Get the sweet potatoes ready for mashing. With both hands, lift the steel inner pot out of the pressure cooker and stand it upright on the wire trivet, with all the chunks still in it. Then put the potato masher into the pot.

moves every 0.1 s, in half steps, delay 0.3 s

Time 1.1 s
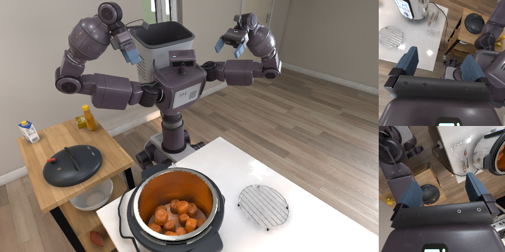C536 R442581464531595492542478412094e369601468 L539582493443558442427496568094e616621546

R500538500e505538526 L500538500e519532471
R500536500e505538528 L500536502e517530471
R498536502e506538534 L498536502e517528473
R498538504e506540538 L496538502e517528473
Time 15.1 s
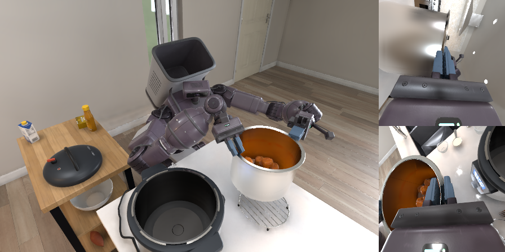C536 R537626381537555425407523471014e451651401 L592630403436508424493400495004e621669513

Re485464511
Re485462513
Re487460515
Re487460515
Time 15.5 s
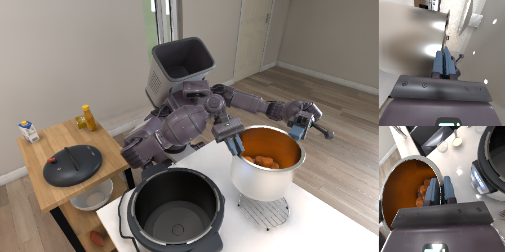C536 R537627381537555425407522471014e445643404 L592630403436508424493400495004e622669513

R513490513e491462514
Re491470510 L478496493500502500500
Re493468514 Le494490490
Re495470514
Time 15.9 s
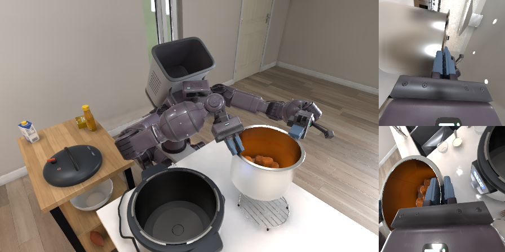C536 R537626381537555425407523471014e441636407 L592630403436508424493400495004e621669513

R511488515e493466516 L476488497
R513492513e495466516
Re495464518
hold
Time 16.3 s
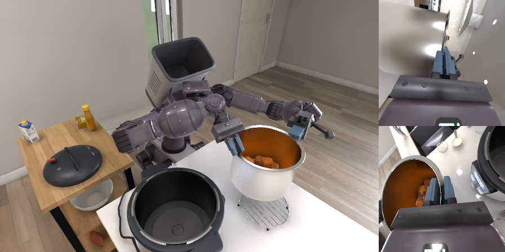C536 R537626381537555425407523471014e439630410 L592629403436508424493400495004e621668513

Re500484508
hold
hold
hold
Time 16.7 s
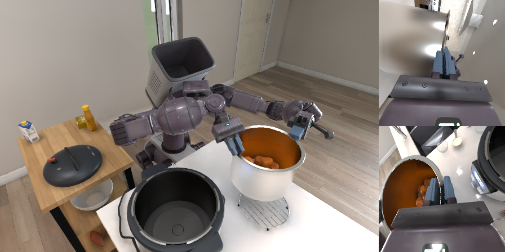C536 R537627381537555425407523471014e437625412 L592630403436509424493400495004e621669513

hold
R520504503 L485506487
R526516497e517518487 L491518478
R533532486e523534479 L498532468
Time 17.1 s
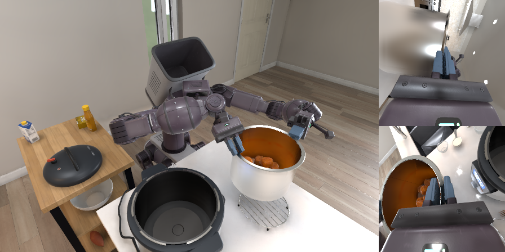C536 R537627381537555425407523471014e437625412 L592630403436509424493400495004e621668513

R539542480e529540475 L504540462
R541544480e529538479 L506544462e483506481
R537544484 L502542466e475518475
R532544492 L497542474
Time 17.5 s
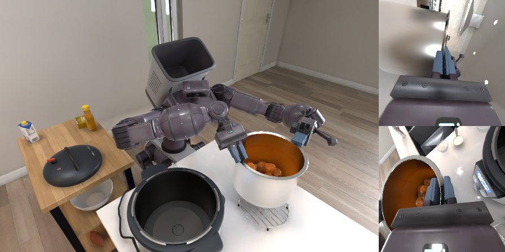C536 R541635376537555425407523471014e441631409 L596638397435509424493400495004e619672510

R526546497500494498500 L491546476
R520538505 L487538485
R515526513 L480526493
R511516515 L476516495
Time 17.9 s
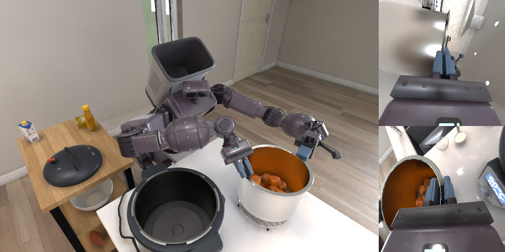C536 R546646370537555425407523471014e443636406 L601650393435509424493400495004e616677507

R513512513 L478510495
R511504511 L482502495
R507496512 L484496497
R502496508 L488496499
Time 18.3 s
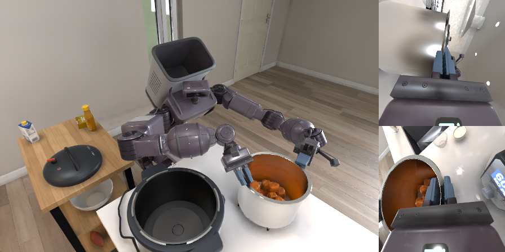C536 R546652370537555425407522471014e443638406 L601656392435509424493400495004e616681508

R500496506 L494496500
R498496506
hold
hold
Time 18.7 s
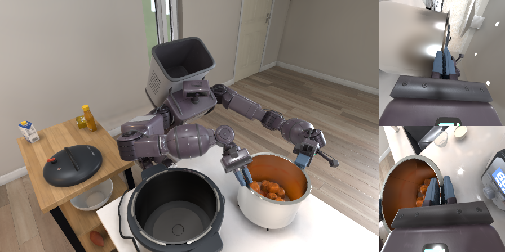C536 R545652371538555425407523470014e442639406 L601656393435508424494400495004e616682508

hold
R500500500500500500500 L500500500500500500500
hold
hold
hold
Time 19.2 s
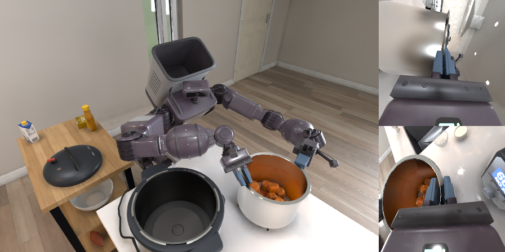C536 R545652371538555425408524470014e442639406 L600656393435507424494400495004e616682508

R500500500500498500531 L500500500500500498526
hold
hold
hold
L498492502500500498500
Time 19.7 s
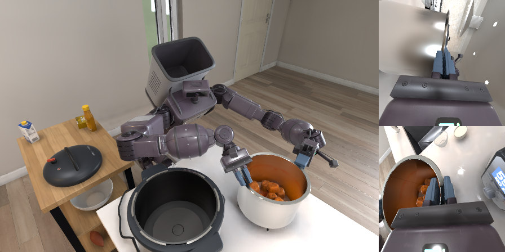C536 R545652371538555425408524470014e442639406 L601656393435506424495400496006e616683508

hold
hold
hold
R496492506 L504498504
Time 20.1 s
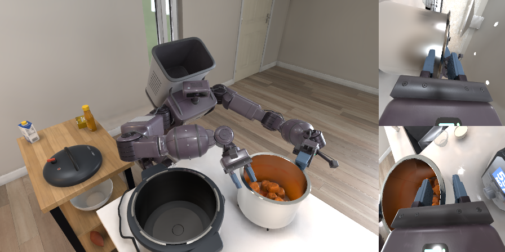C536 R545652371539555426408524470045e442639406 L600656393435507424494400496030e616682508

R485472523500498500500 L515492517500500498500
R472452537498496500500 L532484530
R458438550498492502500 L546474544
R443446561496484504500 L551466552
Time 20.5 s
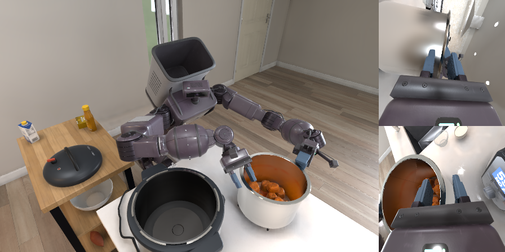C536 R545652372539555426408524470045e441638406 L601656393435508424494400495030e617682509

R425472572494470506500 L547454560
R410498579493460510500 L537446566
R402512581493456512500 L530448575
R402518577491454512500 L528456581
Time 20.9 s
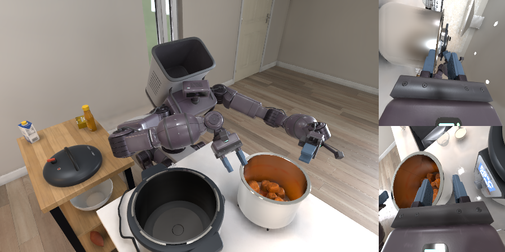C536 R534641384545554428411521460045e427637410 L611650403436508424493400495030e623679517

R397524567491448512500 L526462585
R394524551491444514500 L522464579
R401520531491446514500e391548596 L517470565
R411518516491450514500e418550582 L515476553
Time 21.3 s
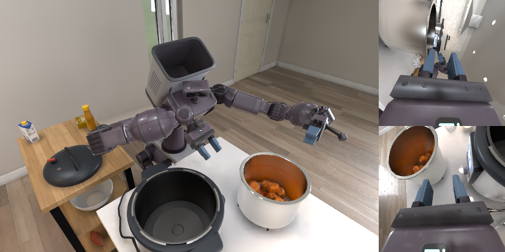C536 R514643400562554443428510432045e399644424 L618639419436508424493400495030e631677531

R416520504493450512500e439550569 L512484541
R418518496493450512500e455548556 L510486534
R417518490491450512500e470544542 L507486526
R415522486489446515500e480540531 L505496512
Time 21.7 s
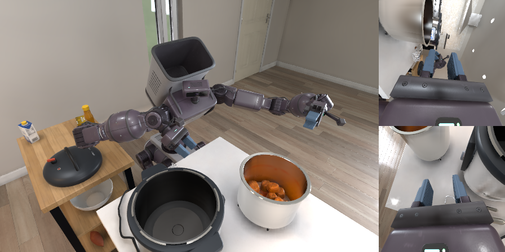C536 R493648407574558466459499409045e380655442 L621634433436508424493400495030e635676541

R409528480489442515500e485520527
R405538475489440517500e487494527
R406548469487440517500e493484516
R412564458489442517500
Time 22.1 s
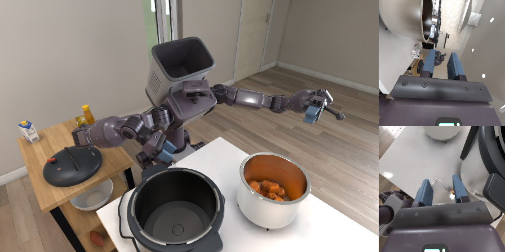C536 R475652405577563491497490401045e374663450 L623632437436508424493400495030e636676543

R423578448491446516500e509478486
R439582447491454514500 L500502498
R452576452493464510500
R462564460495472510500
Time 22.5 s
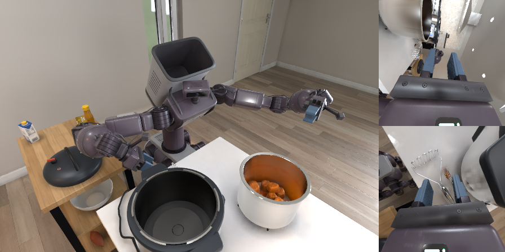C536 R456663397568571518540484410045e374659451 L623631437436508424493400496030e636676543

R470550469494480508500
R487526483496490504500
hold
R500500500
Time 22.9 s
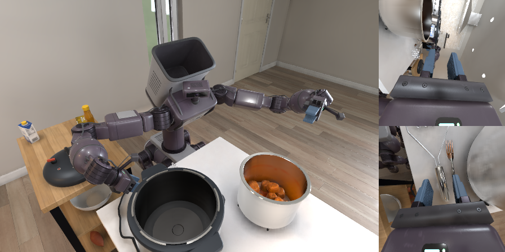C536 R446678387557576530562483424045e377657447 L622631437436508424493400496030e636676543

hold
R502506502
R508522506500498500500
R515538511
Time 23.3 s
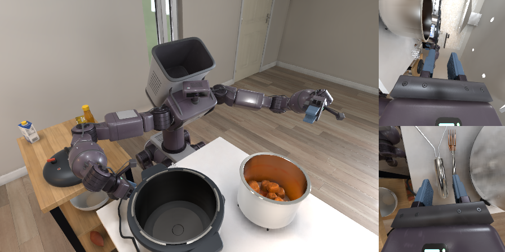C536 R445680386556577531565483426045e377657446 L623631437436508424493400496030e636676543

R519550513e496508504
R521554515500500502500e496508504
R521550515e498504502
R517544511e498504502
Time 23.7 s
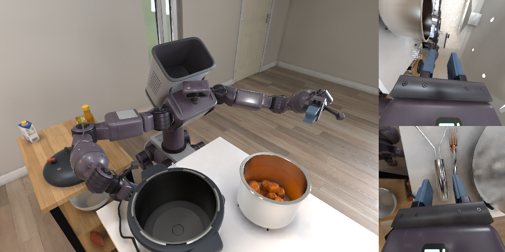C536 R447686388556577531565483426045e377657447 L623631437436508424493400496030e636676543

R512532507
R510522505
hold
hold
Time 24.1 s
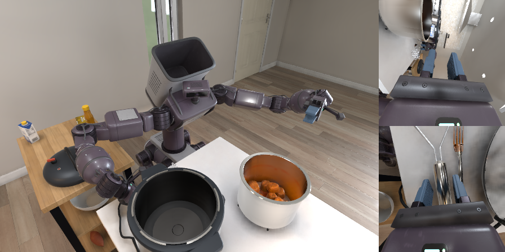C536 R451696391555577531565483426045e376658447 L623631437436508424493400496030e636676543

R498500500
hold
R500500500
R500500500500500500460
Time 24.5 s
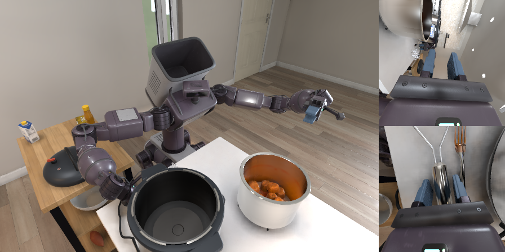C536 R452698391555577531565483426045e376658447 L623631437436508424493400496030e636675543

R500500500500500500460
R500500500500500500460
hold
hold
R500500500500500500490
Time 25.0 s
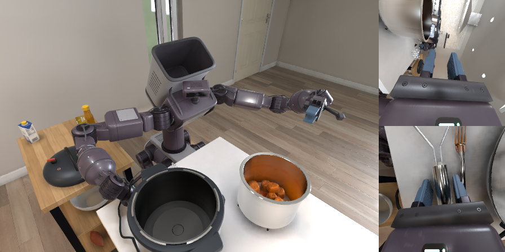C536 R452698391555577531565483426045e376658447 L623631437436508424493400496030e636676543

R500500500500500500490
R498486508500500500490
R495466518
R497442528
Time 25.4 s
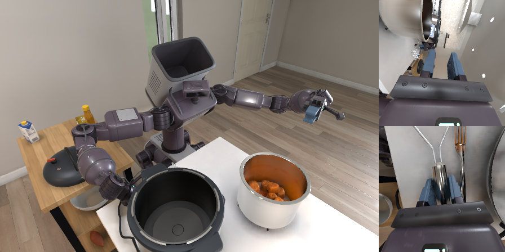C536 R452698391555577531565483426031e376658447 L623631437436508424493400496030e636676543

R504424536498502500500e487504523
R514416537496504502500e491504516
R524410535496506502500e498498504
R530410533496508504500e504492496
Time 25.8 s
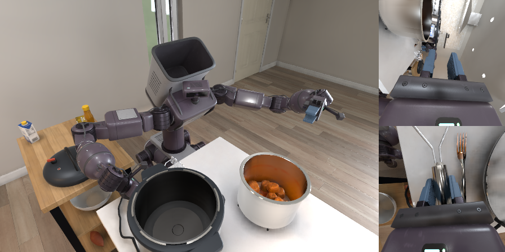C536 R452687397555578530565483426031e374658451 L623631437436508424493400496030e636675543

R534410532496508504500e507490488
R536410530494508504500e511486481
R538410530494508504500e517484473
R540412530494510504500e522482467
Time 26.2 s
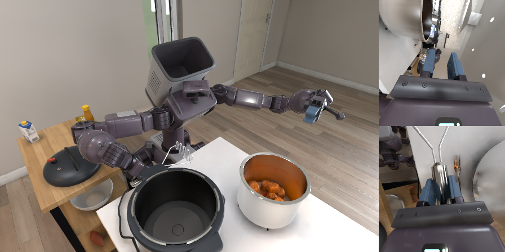C536 R458668404554581524561483423031e374657451 L623632437435508424493400495030e636676543

R541412528494510504500e528482459
R543412524494510504500
R545414522494510504500
R549424514494510506500
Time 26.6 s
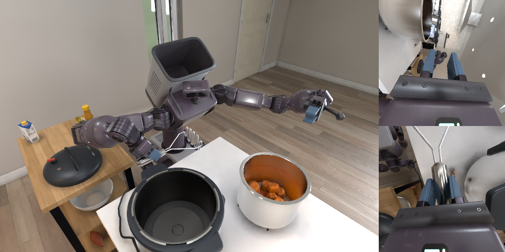C536 R466649410552584516556481420031e379653444 L623632437436508424493400495030e636676543

R552432505492510506500
R548442500492510504500
R544454496494508502500
R530472495496506502500
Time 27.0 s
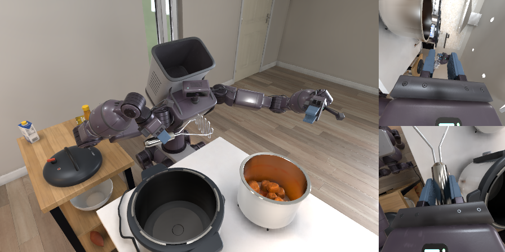C536 R476632413548587508551479416031e390646432 L623632437436508424493400495030e636676543

hold
hold
hold
R522486491498504502500
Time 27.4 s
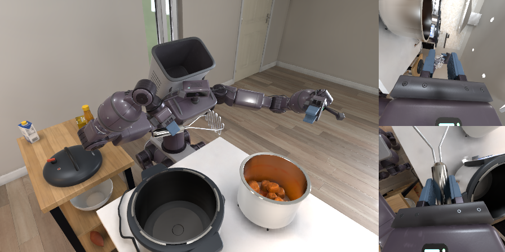C536 R482626412547588503547478415031e398643425 L623632437436508424493400495030e636676543

R545474478496508504500
R566472465494510504500
R574476452492512506500 L500502500
R577486440490514506500e580474464
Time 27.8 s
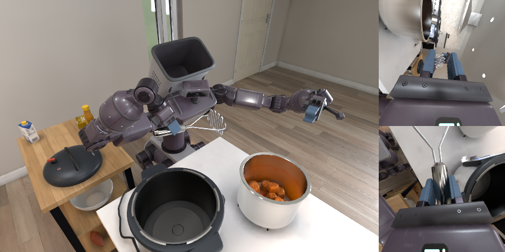C536 R487623410546589500545477414031e403640422 L623631437436508424493400496030e636675543

R581498432490514506500e575478470
R581506428490514506500e573482474
R580514426490512506500 L500498500
R579520428490512508500
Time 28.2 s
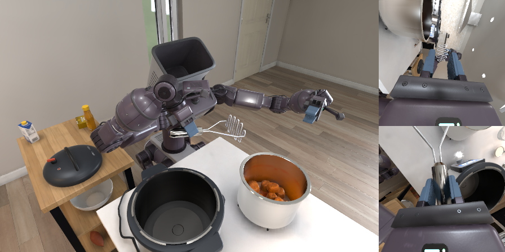C536 R503620398541591491538474411031e420635413 L623632437436508424493400495030e636676543

R581526430491512510500
R583536438491510512500
R582544450489508517500
R573558472489506523500
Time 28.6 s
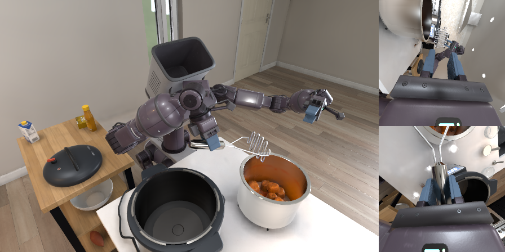C536 R520624383533592482532471410031e438633409 L623631437436508424493400496030e636676543

R566570493493502524500
R554570503495500522500e552508495
R546564506495500518500e544506498
R538550508497500512500e534508498
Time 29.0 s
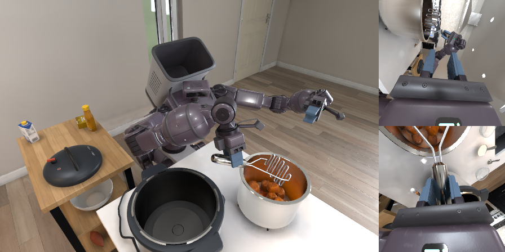C536 R537636376518595475533470410031e455634406 L623631437436508424493400496030e636675543

R532540508498500508500e528508499
R522534505
R518524503500500502500
R508510504
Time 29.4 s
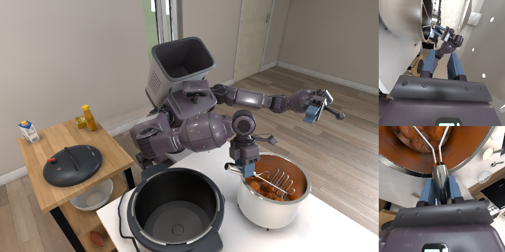C536 R545647378508596472535471411031e463635406 L623631438436508424493400496030e636676543

hold
hold
hold
hold
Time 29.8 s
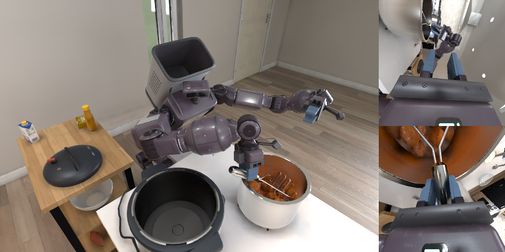C536 R548650378507596472536471411031e464636405 L622631438436508424493400496030e636675543

hold
R498496500
L500498500
hold
